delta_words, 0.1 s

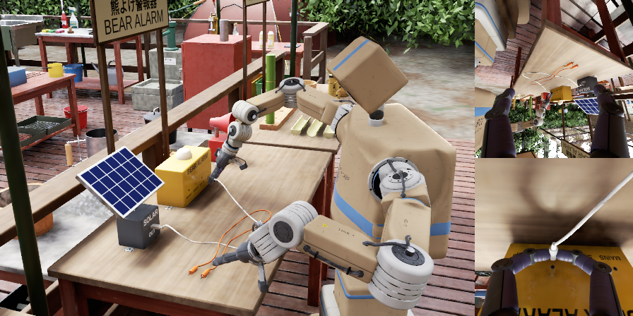R -104 767 1777, -45 88 15, -32 0 -95, 6, tips 0 -13 130, 0 11 130. L 17 650 1052, -18 63 76, -97 0 -23, 126, tips 0 75 146, 0 -74 147. Base. Camera 811, 0 35 93, 100 1 0

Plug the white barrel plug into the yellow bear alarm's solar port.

R left 8 up 3 away 2 ccw 1 close 6t500509494i500485490 L right 0 B500500500
